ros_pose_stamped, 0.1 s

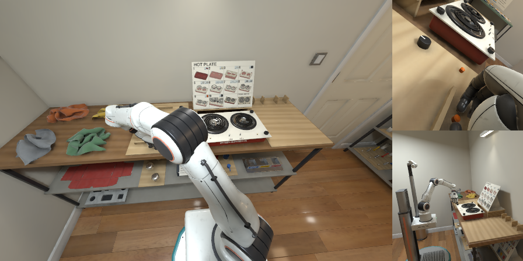R 510 316 9, 0 0 -100, 0 -100 0, 9, tips 24 45 154, 25 89 157, 9 62 106, -14 57 94, -30 56 84. Base. Head -5 45. Camera 22 151 621, 70 -6 -71, -9 -100 0
pose: {position: {x: 0.5104, y: 0.3159, z: 0.0093}, orientation: {x: -1.000, y: 0.002, z: 0.002, w: 0.001}}
gripper: {position: 0.0093}
thumb: {thumb_x: 0.0242, thumb_y: 0.0447, thumb_z: 0.1544}
index: {index_x: 0.0249, index_y: 0.0890, index_z: 0.1567}
middle: {middle_x: 0.0089, middle_y: 0.0616, middle_z: 0.1055}
ring: {ring_x: -0.0141, ring_y: 0.0569, ring_z: 0.0941}
little: {little_x: -0.0301, little_y: 0.0556, little_z: 0.0844}
base: {forward: 0.0000, left: 0.0000, turn_left: 0.000}
head: {pan: -0.087, tilt: 0.787}

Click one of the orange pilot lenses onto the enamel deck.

pose: {position: {x: 0.5101, y: 0.3159, z: 0.0068}, orientation: {x: -1.000, y: 0.001, z: 0.001, w: 0.002}}
gripper: {position: 0.0091}
thumb: {thumb_x: 0.0242, thumb_y: 0.0448, thumb_z: 0.1543}
index: {index_x: 0.0248, index_y: 0.0889, index_z: 0.1566}
middle: {middle_x: 0.0088, middle_y: 0.0617, middle_z: 0.1060}
ring: {ring_x: -0.0149, ring_y: 0.0570, ring_z: 0.0938}
little: {little_x: -0.0301, little_y: 0.0557, little_z: 0.0842}
head: {pan: -0.087, tilt: 0.784}
